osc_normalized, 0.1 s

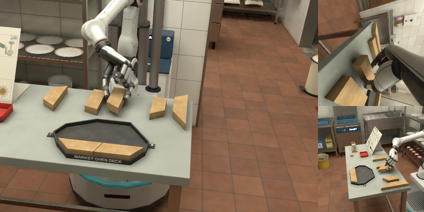R 542 9 50, 66 -6 -74, 9 100 -1, 29, tips 23 32 177, 22 102 178, 9 63 90, -14 58 81, -31 58 73. Base. Camera 1934 143 730, -89 2 -46, -1 100 7

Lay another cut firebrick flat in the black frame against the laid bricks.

[0.040, 0.011, 0.076, 0.012, -0.003, -0.065, 0.78, 0.000, 0.000, 0.000, 0.001, 0.012, 0.006, 0.000, 0.000, 0.000, 0.000, 0.000, 0.000, 0.000, 0.000, 0.000, 0.000, 0.000, 0.000]
